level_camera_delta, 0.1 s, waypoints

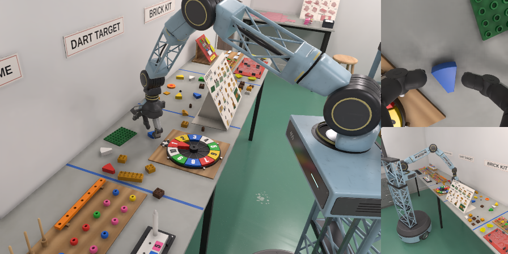R -136 801 1220, -3 100 3, -53 -4 85, 47, tips 0 -36 158, 30 125 157, 0 34 160, -30 124 158. Base. Camera 826, 3 53 85, 100 -6 0

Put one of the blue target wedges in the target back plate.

R501506500500500500501t500500500i500499500m500501500r500501499 B500500500
